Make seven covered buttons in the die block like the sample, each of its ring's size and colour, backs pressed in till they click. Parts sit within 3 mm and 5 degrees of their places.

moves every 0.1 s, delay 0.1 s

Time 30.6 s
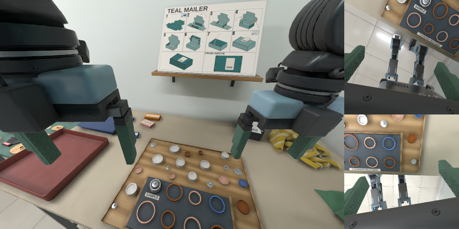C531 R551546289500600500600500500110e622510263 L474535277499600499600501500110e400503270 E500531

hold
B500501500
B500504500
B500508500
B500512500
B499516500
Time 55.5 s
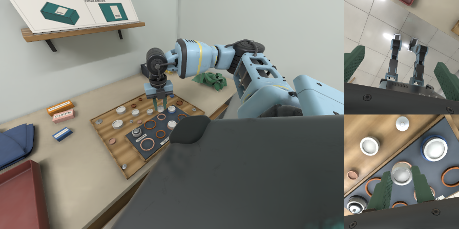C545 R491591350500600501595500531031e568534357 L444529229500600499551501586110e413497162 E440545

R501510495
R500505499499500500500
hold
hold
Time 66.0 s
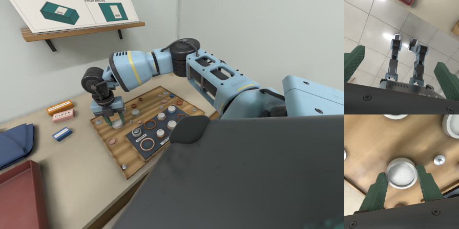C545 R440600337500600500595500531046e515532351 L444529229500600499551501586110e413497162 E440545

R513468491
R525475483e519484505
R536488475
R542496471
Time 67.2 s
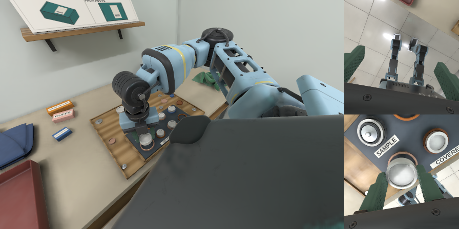C545 R479592310500600500595500531046e539526357 L444529229500600499551501586110e413496162 E440545

hold
R500500500
hold
R500501500
R500505500
R500509500
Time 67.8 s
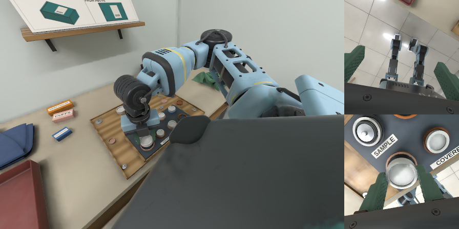C545 R479593309500600500595500531046e539527357 L444529229500600499551501586110e413496162 E440545

R499510500
R499509500
R500507500
R500504500
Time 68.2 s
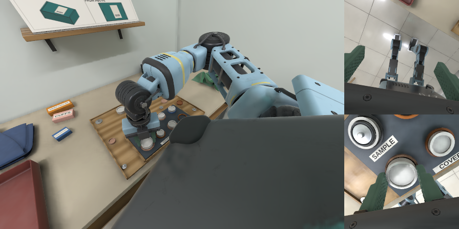C545 R479598309500600500595500531046e538529357 L444529229500600499551501586110e413496162 E440545

hold
R500501500500500500510
R500501500500500500509
hold
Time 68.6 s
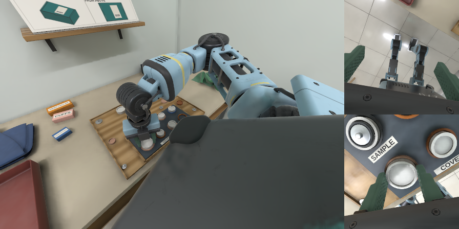C545 R479599309500600500595500531050e538529358 L444529229500600499551501586110e413496162 E440545

hold
R500498500
R500493500
R499486502
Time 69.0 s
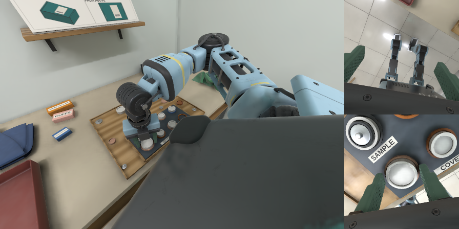C545 R479598309500600500595500531055e538529357 L444529229500600499551501586110e413496162 E440545

R491479511
R482475522
R474484531e498492499
R468495538500500500503e491495498
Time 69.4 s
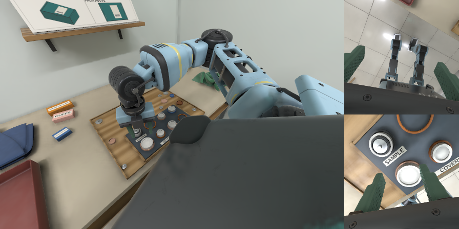C545 R474589316500600500595500531055e539526357 L444529229500600499551501586110e413496162 E440545

R465499541
R465500542
R465500542
R466500541
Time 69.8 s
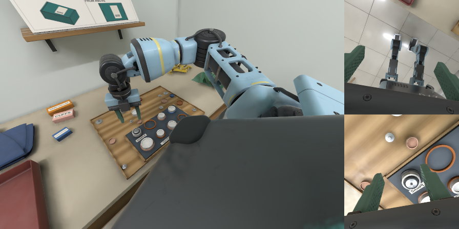C545 R459589334500600500595500531058e534526356 L444529229500600499551501586110e413497162 E440545

R466500542e476502494
R466501541e471499491
R466503539500500501500
R471506534
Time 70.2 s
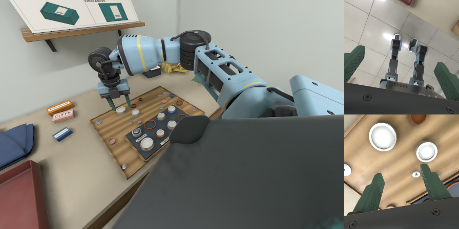C545 R444589353501600500595500531058e522526353 L444529229500600499551501586110e413496162 E440545

R480509523
R490512512
hold
R499503501
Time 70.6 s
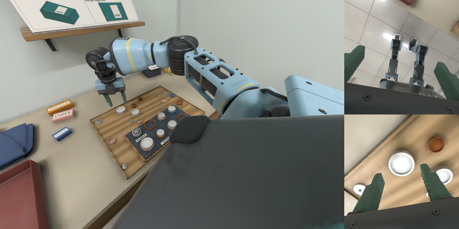C545 R437593361500600499595500531058e513530350 L444529229500600499551501586110e414496162 E440545

hold
hold
R500505500
R500510500
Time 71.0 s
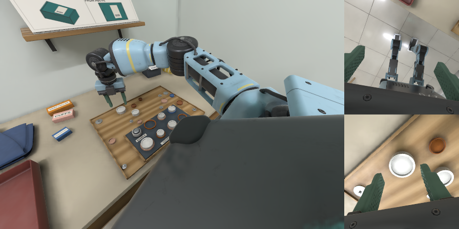C545 R437593362500600500595500531058e513530350 L444529229500600499551501586110e413496162 E440545

R500516499
R500519499
R500516500
R500509501
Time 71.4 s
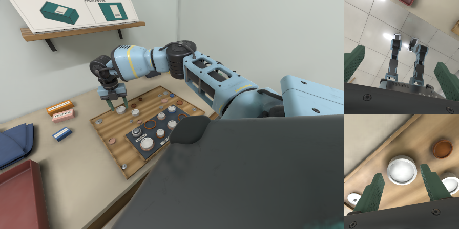C545 R437600361500600500595500531058e512533350 L444529229500600499551501586110e413496162 E440545

hold
hold
R500500500500500500486
hold
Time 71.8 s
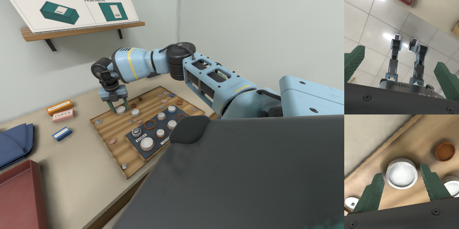C545 R437602361500600500595500531058e512534350 L444529229500600499551501586110e413496162 E440545

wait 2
R500500500500500500496
hold
R500499500
R500493500
R501485499
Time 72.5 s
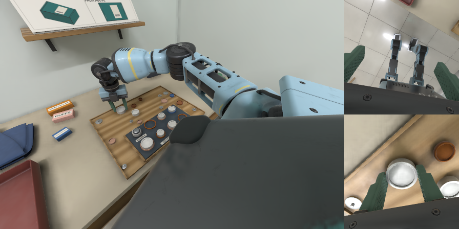C545 R437602361500600500595500531046e512534350 L444529229500600499551501586110e413496162 E440545

R507474495
R515467491
R528475484
R539488476e539489512 Le500500501
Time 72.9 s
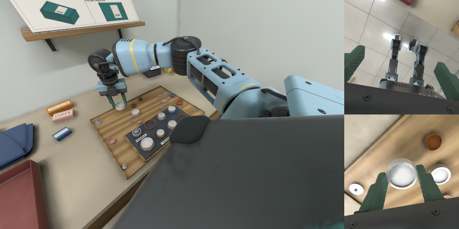C545 R440591359500600500595500531046e517529352 L444529229500600499551501586110e414496162 E440545

R544497473
R545500472
R545501472
R546501472500500499500
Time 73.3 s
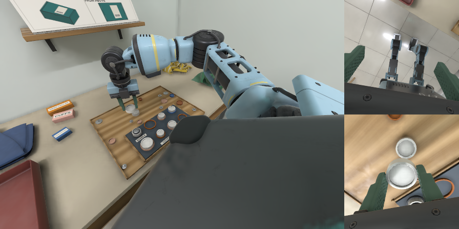C545 R458588348499600500595501531046e535527357 L444529229500600499551501586110e413497162 E440545

R543505474e536503503
R537508478e530502501
R523511486
R510513494
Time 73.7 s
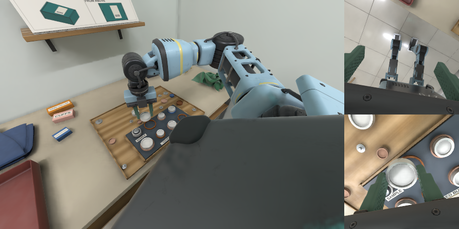C545 R476590337499600501595500531046e550528358 L444529229500600499551501586110e413497162 E440545

R502509498
hold
hold
hold
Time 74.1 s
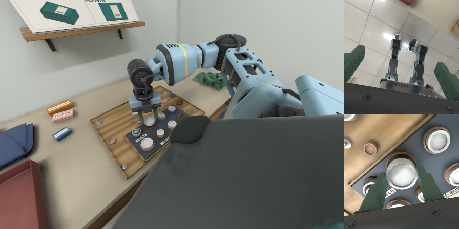C545 R479594335500600500595500531046e552530358 L444529229500600499551501586110e413497162 E440545

R500505501
R500509501
R500510500
R500509500
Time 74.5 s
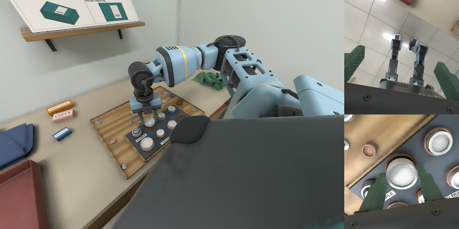C545 R479596335500600500595500531046e552531358 L444529229500600499551501586110e413497162 E440545

R500507500
R499504500
hold
R500500500500500500510
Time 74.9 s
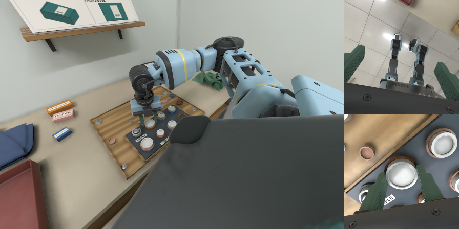C545 R479599335500600500595500531046e552532358 L444529229500600499551501586110e413497162 E440545

R500500500500500500509
hold
hold
R500499500
R500493500
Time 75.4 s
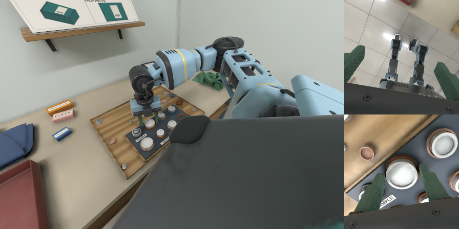C545 R479599335500600500595500531055e551532358 L444529229500600499551501586110e413497162 E440545

R499486502
R491479509
R481476518
R471483527
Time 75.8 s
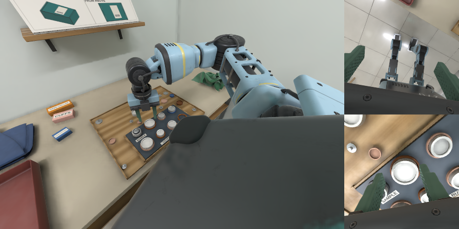C545 R476592338500600500595500531055e551530358 L444529229500600499551501586110e413497162 E440545

R465494533500500500493e473493498
R464502535e469496497
R468506531e472501497
R479510521e479502497
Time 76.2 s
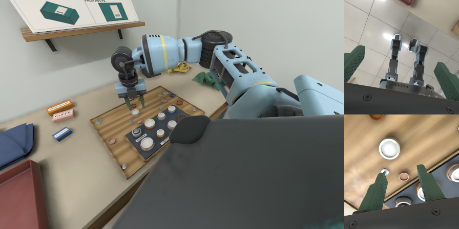C545 R461589352500600500595500530048e540527357 L444529229500600499551501586110e413497162 E440545

R489511510e490504499
R497508503e498505500
R499502501
hold
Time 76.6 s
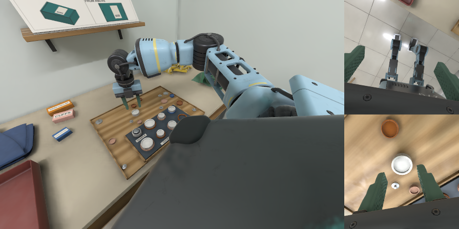C545 R457593356500600500595500531048e534529357 L444529229500600499551501586110e413496162 E440545

hold
R500505500
R500511500
R500517500
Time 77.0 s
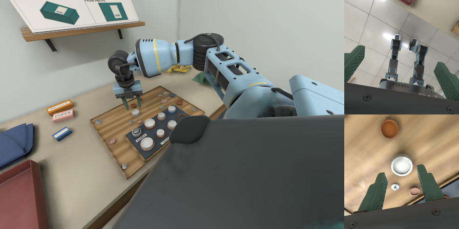C545 R457594356500600500595500531048e534529357 L444529229500600499551501586110e413497162 E440545

R500519500
R500515500
R500509500
hold
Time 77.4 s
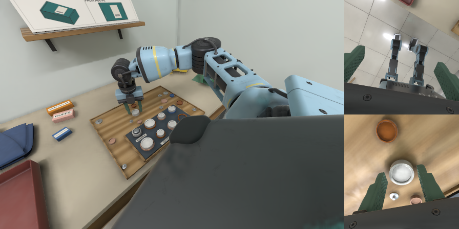C545 R457601356500600500595500531048e533532357 L444529229500600499551501586110e413497162 E440545

hold
R499500500500500500487
hold
R500500500
